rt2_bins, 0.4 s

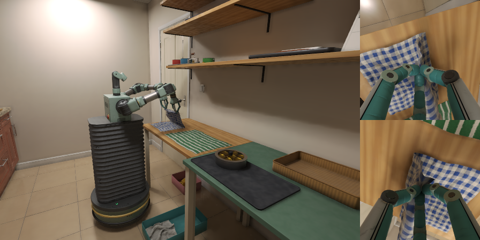R 591 -60 183, 25 0 -97, -94 26 -24, 0, tips 0 -7 147, 9 6 147, -4 2 145. L 595 202 183, 26 0 -97, 93 26 25, 0, tips 0 7 147, 7 -4 146, -7 -5 147. Base. Camera -319 -1680 546, 49 84 -24, 86 -50 1

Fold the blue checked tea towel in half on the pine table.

0 98 127 113 128 142 128 207 128 128 128 128 128 128 128 128 128 100 127 113 128 144 128 205 128 128 128 128 128 128 128 128 128 128 128 128
